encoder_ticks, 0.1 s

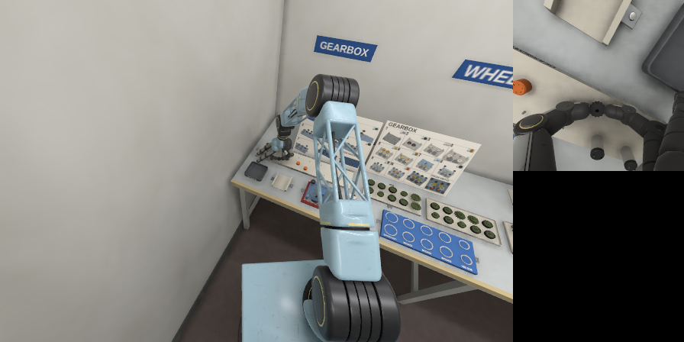R joints 5 63 10 79 -10 39 -79, 846 21 6, 0 4 -100, 6 100 4, 22, tips 0 -26 158, 30 124 158, 0 19 160, -30 124 157. Torso joints 599. Base. Camera 16 199 930, 63 -3 -78, -5 -100 0
2108,2766,2159,2943,1929,2492,1148,22,0,-26,158,30,124,158,0,19,160,-30,124,157,599,0,0,2048

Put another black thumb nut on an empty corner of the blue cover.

2109,2755,2160,2948,1930,2497,1148,6,0,-23,157,30,118,163,0,15,159,-30,116,164,599,0,0,2048
